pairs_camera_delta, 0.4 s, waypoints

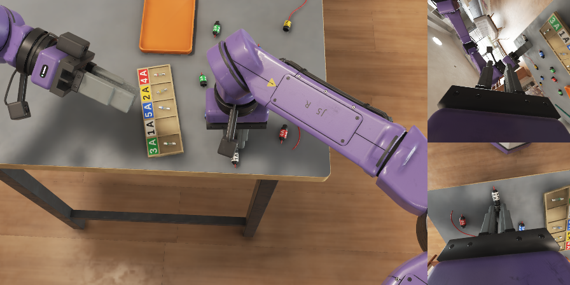R 36 -7 812, 1 47 88, -100 1 0, 11. L -126 -66 675, 90 43 11, 6 -36 93, 27. Camera 769, 0 -36 -93

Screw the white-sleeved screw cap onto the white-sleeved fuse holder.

R: position x=+0 y=+0 z=+1 rotation rx=+0.0 ry=+0.0 rz=+0.1 grip=-11 | L: position x=+1 y=-2 z=+3 rotation rx=-38.3 ry=-16.9 rz=+4.4
